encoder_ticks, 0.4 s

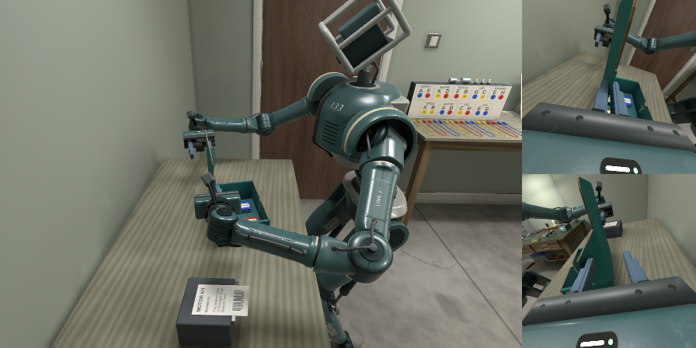R joints 53 26 -41 68 125 -77 -75, 537 -47 176, -13 98 -17, 99 13 -2, 50. L joints 37 58 -37 92 141 -63 -78, 481 191 177, 12 -98 -18, -99 -13 1, 7. Torso joints 350. Base. Camera 431 915 635, -9 -87 -49, -100 9 2
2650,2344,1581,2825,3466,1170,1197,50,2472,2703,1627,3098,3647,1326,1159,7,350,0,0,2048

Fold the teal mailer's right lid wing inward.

2613,2331,1567,2931,3430,1250,1253,50,2469,2706,1627,3104,3645,1340,1164,0,350,0,0,2048
